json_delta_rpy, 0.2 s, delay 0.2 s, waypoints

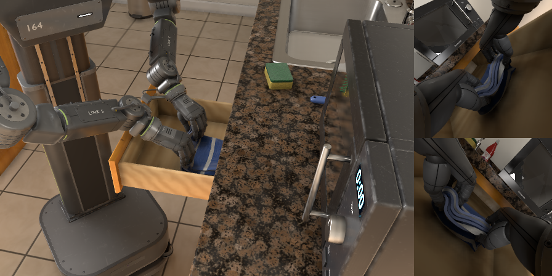R 363 180 799, 20 21 -96, 65 70 29, 2, tips 14 35 103, 18 51 106, 2 47 106, -11 40 102, -24 42 92. L 298 246 798, 28 6 -96, -94 -19 -29, 4, tips 15 -35 104, 18 -52 106, 3 -50 106, -10 -45 101, -23 -45 92. Camera 1014 -197 1545, -61 42 -67, 55 83 2

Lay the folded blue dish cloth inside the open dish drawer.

{"right": {"position": {"x": -5.3, "y": -5.2, "z": -13.1}, "rotation": {"roll": -3.4, "pitch": 3.3, "yaw": -0.1}, "grip": 0.00, "thumb": {"thumb_x": 4.2, "thumb_y": 35.4, "thumb_z": -24.4}, "index": {"index_x": -2.2, "index_y": -26.5, "index_z": -13.1}, "middle": {"middle_x": 2.4, "middle_y": -14.0, "middle_z": -7.3}, "ring": {"ring_x": 0.0, "ring_y": -0.1, "ring_z": 0.0}, "little": {"little_x": 0.1, "little_y": 0.0, "little_z": 0.0}}, "left": {"position": {"x": -5.6, "y": -5.7, "z": -13.1}, "rotation": {"roll": -1.0, "pitch": 4.5, "yaw": 0.0}, "grip": 0.00, "thumb": {"thumb_x": 0.8, "thumb_y": -17.7, "thumb_z": -7.7}, "index": {"index_x": -0.9, "index_y": 13.6, "index_z": -4.3}, "middle": {"middle_x": 1.5, "middle_y": 7.3, "middle_z": -3.9}, "ring": {"ring_x": -0.4, "ring_y": 0.8, "ring_z": -0.2}, "little": {"little_x": 0.1, "little_y": 0.0, "little_z": 0.0}}}
